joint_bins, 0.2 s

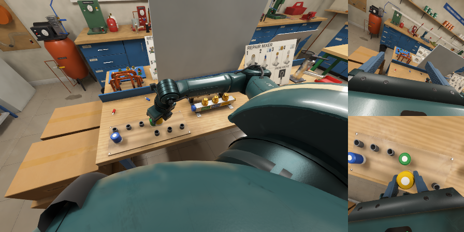R joints 64 55 -77 128 -125 81 62, 414 -181 100, 35 7 -93, 18 -98 -1, 39. L joints 69 45 -8 137 67 -96 -127, 406 194 509, 88 -42 -23, -36 -90 25, 110. Torso joints 483. Base. Head -35 50. Camera 93 -45 519, 53 -37 -76, -58 -82 0

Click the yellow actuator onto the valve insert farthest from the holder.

125 158 136 136 136 122 129 68 128 128 128 128 128 128 128 255 128 128 128 128 128 128
